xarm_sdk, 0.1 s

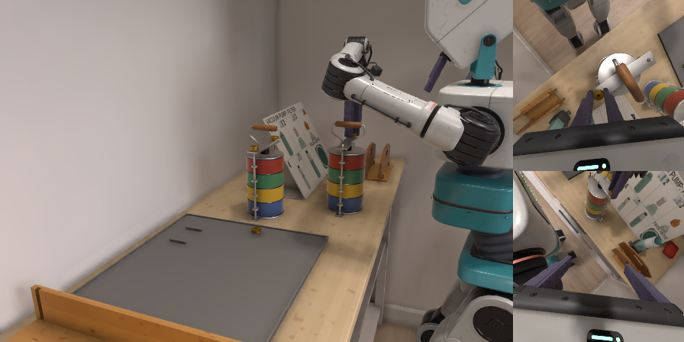R 198 -265 1198, 34 20 -92, 78 -61 15, 128. L 415 -54 1088, 0 0 -100, 28 96 0, 25. Base. Camera -53 1204 1376, 53 -80 -30, -84 -55 -2
right.set_servo_cartesian([197.8, -264.6, 1198.1, 170.7, -21.3, 55.3])
right.set_gripper_position(850)
left.set_servo_cartesian([415.2, -54.3, 1088.2, 180.0, 0.0, 163.5])
left.set_gripper_position(165)
base.move(0.0, 0.0, 0.0)

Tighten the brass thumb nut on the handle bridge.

right.set_servo_cartesian([197.8, -264.7, 1198.1, 170.7, -21.3, 55.3])
left.set_servo_cartesian([415.2, -54.4, 1088.3, 180.0, 0.0, 142.8])
left.set_gripper_position(2)
